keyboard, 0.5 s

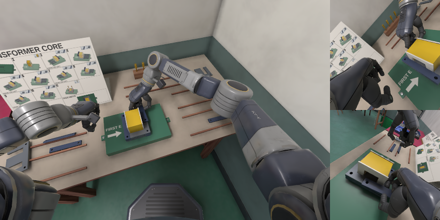R -107 540 368, 9 97 -23, -94 0 -35, 8, tips 17 30 107, 18 63 108, 6 45 62, -10 43 56, -22 42 51. L -270 479 277, 0 100 1, 0 1 -100, 17, tips 17 -25 106, 17 -70 108, 6 -43 74, -10 -41 66, -22 -39 59. Base. Head 0 55. Camera 593, 0 82 57, 100 0 0

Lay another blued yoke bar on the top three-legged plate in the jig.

R> f1 z3 thumb 0 -9 4 index -1 9 4 L> x1
